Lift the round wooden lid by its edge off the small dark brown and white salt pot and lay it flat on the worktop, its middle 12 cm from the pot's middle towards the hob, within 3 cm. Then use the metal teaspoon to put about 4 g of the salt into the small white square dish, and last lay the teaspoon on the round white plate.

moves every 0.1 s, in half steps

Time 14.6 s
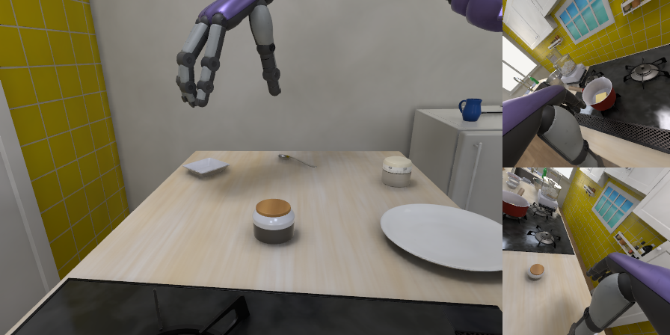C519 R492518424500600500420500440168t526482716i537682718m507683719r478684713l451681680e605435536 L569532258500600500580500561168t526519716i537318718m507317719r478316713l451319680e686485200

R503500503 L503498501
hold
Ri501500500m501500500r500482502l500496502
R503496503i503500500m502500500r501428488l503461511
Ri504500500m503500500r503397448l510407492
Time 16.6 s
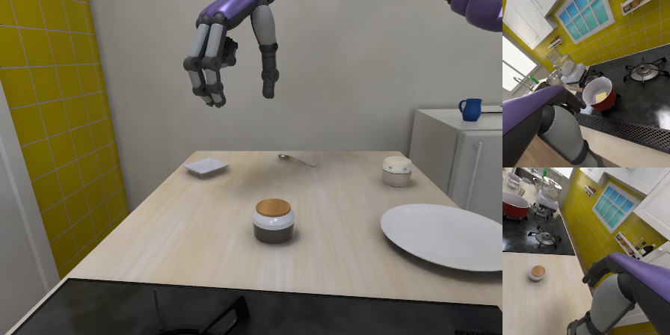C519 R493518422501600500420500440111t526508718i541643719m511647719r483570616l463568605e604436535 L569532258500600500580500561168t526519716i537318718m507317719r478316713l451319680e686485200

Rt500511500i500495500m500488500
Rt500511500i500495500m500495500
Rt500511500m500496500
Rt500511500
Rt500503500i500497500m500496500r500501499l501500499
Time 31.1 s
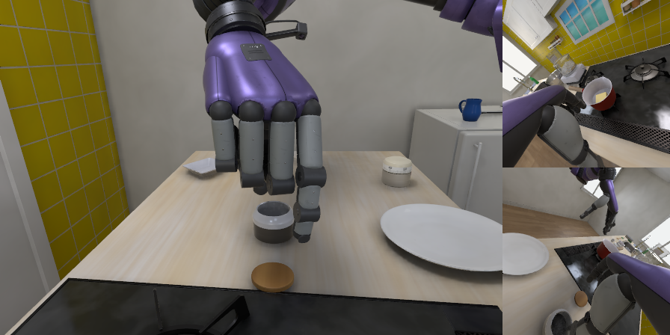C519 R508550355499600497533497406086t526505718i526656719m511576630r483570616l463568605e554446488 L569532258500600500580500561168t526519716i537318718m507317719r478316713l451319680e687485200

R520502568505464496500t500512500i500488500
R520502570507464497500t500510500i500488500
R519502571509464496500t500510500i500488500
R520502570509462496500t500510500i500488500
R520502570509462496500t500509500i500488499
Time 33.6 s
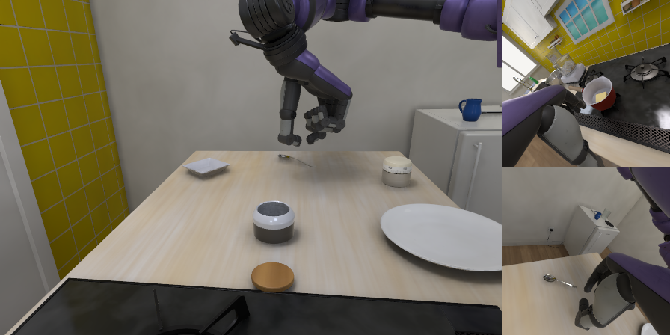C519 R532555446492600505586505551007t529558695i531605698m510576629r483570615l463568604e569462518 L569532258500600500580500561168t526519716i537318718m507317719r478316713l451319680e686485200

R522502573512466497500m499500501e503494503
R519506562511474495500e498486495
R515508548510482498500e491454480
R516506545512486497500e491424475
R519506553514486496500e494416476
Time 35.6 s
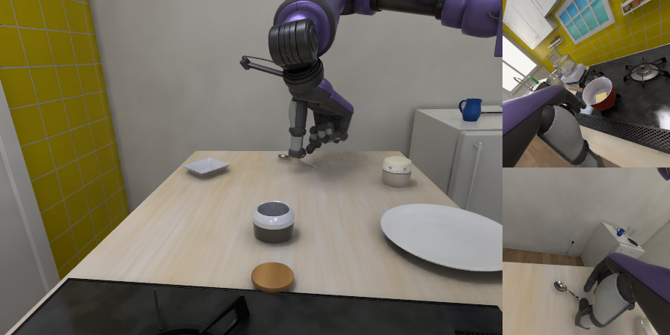C519 R536568461492599509569499572007t529558696i533606698m509576630r483570616l463568605e576456522 L569532258500600500580500561168t526519716i537318718m507317719r478316713l451319680e686485200

R503460503498504501500t500490500i499510500e488426459
R501436497500506500500t499485505i497518509e491398445
R500426489500510500500t498482516i495522521e488406440
R492436462497516499500t497483521e472436433
R483454438495520498500t497485516e453456420
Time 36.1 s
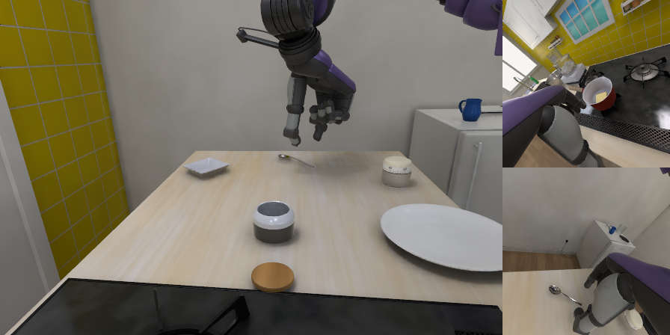C519 R535552455492599509576501565043t527535714i528632719m509576630r483570616l463568605e578437516 L569532258500600500580500561168t526519716i537318718m507317719r478316713l451319680e686485200

R478478422494522496500t499494507i499499502m501501500e440464406
R477492414493522499500t500498501i499498501
R477498410489522500500t500501499
R476500408486524502500t500501499i499499500m501500501
R475500406484524503500
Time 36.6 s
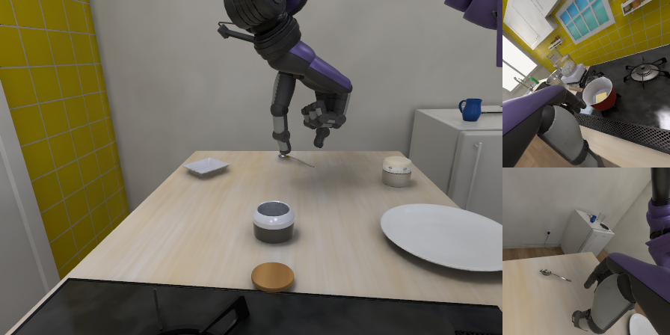C519 R528550430496600508589500545046t526532717i527632720m510576630r483570616l463568605e565429494 L569532258500600500579500561168t526519716i537318718m507317719r478316713l451319680e687485200

R474498402484524503500e455512428
R474498402486524502500e456512427
R474500404486524502500e460510426
R474500404484524503500e465510426
R474500404484524503500e464524435
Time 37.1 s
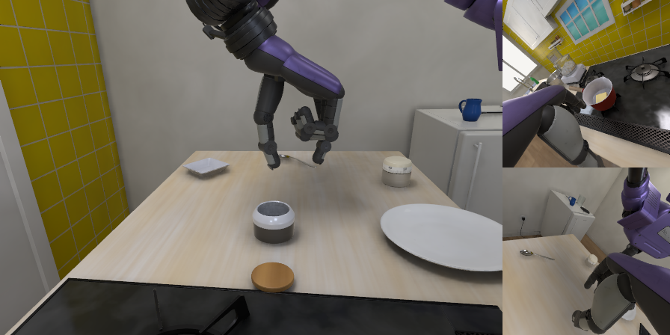C519 R521550403498600502597501523045t526532717i527631720m511576630r483570616l463568605e556429476 L569532258500600500580500561168t526519716i537318718m507317719r478316713l451319680e687485200

R474498404484524503500e461542447
R474498404486524504500e464538444
R476500403486524504500e466536439
R475498401486526504500e468536438
R474500404486526504500e465550448
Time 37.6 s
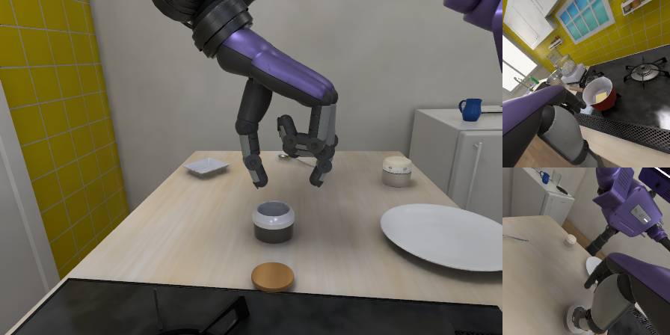C519 R513550376498600497600502499045t526532717i527631720m511576630r483570616l463568605e549436462 L569532258500600500580500561168t526519716i537318718m507317719r478316713l451319680e686485200

R474500404486526502500e467552447
R475500406486526502500
R477498405486526504500e475544443
R477500405486524504500e475550443
R478506411486524504500
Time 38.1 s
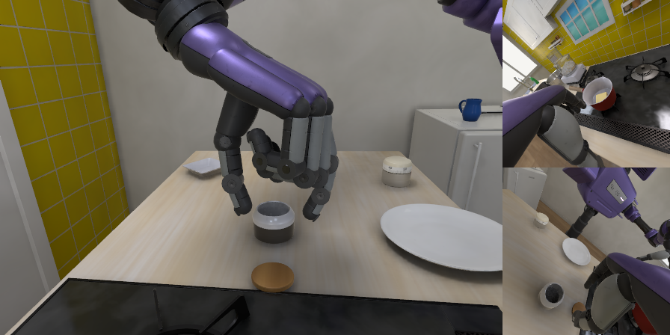C519 R506550349498600491597500476045t526532717i527631720m511576630r483570616l463568605e544444450 L569532258500600500580500561168t526519716i537318718m507317719r478316713l451319680e687485200

R482524431488518503500
R489542457491512504500
R496548482
R501542497
R502522504
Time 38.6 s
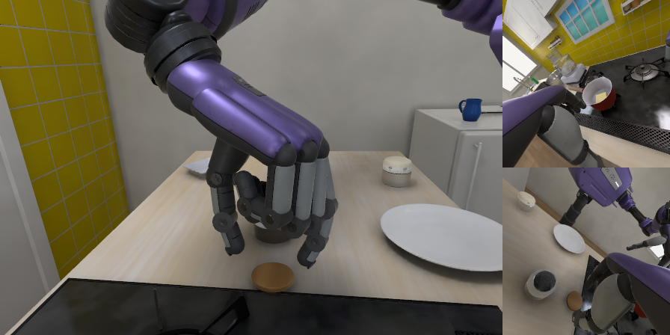C519 R503561340496599488595500468045t526532717i526631720m511576630r483570616l463568605e541450444 L569532258500600500580500561168t526519716i537318718m507317719r478316713l451319680e686485200

hold
hold
R502498504498502501500
hold
Rt501501499i500497496
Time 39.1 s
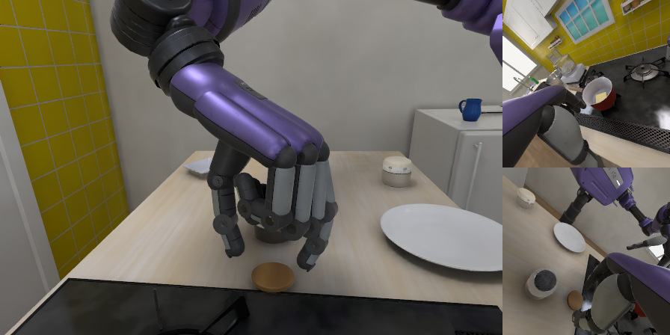C519 R503561340495599487595500468045t526532717i527631720m511576630r483570616l463568605e541451446 L569532258500600500580500561168t526519716i537318718m507317719r478316713l451319680e686485200

R503504503t501503500i500498500
R503512503t500506500i500495500m500500497r500500497l500500497
R504524505t500501497i500500498m500501500r500500501l500500499
R504530505t500501500i500497498m500500499r500500499
R504526505t500503500i500496498m500500497r500501497l501501498
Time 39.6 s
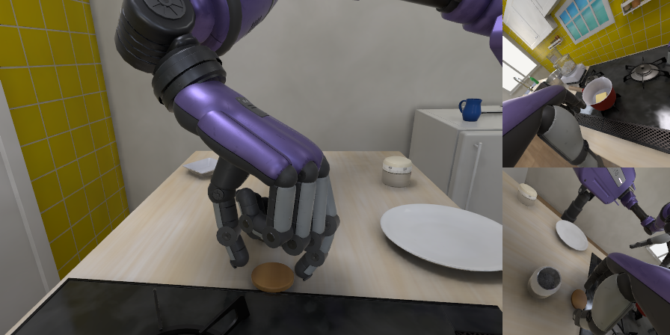C519 R504567341495599487595500468040t527536716i527627717m511576629r483570615l463568603e541453446 L569532258500600500580500561168t526519716i537318718m507317719r478316713l451319680e686485200

R503518503t500507501i500493499m500499494r500500495l501501495
R503510501m500500494r500500495
R503508501m500500494r500500495l501501496
Rt499493498i499508501m500500506r500500505l500499505
Rt501490499i499509500m500500504r500500504l500499503
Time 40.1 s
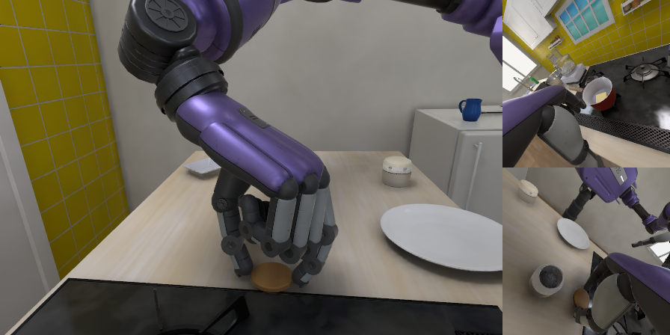C519 R504569341495599487595500468035t526539715i526625716m511575625r483570612l463569601e540455446 L569532258500600500580500561168t526519716i537318718m507317719r478316713l451319680e686485200

Rt500494501i500505500m500500508r500500506l500499506
Rt500501502i500497500m500501500r500501500l501500500
R502500504t500504501i501494499m500500495r500500495l501501496
Rt500506500i500493499r500500495
Ri501495499m500500494r500500495l501501496
